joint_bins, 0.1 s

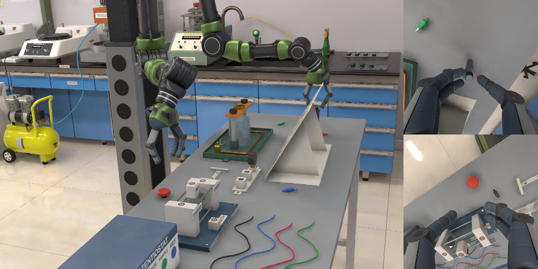R joints 49 -12 113 -36 -83 -115, 251 -514 150, 0 0 -100, 42 91 0, 51, tips 0 -34 145, 12 33 146, -12 34 147. L joints -2 3 91 -13 -56 -159, 552 228 113, 0 0 -100, 96 27 0, 23, tips 0 20 146, 12 -19 146, -12 -19 147. Torso joints 735. Base. Camera 860 -1694 651, -37 87 -32, 93 37 -5

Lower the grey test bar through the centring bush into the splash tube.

128 128 128 128 128 128 102 128 128 128 128 128 128 128 128 128 128 128 127 128 129 128 26 128 127 128 128 128 128 128 129 128 128 128 128 128
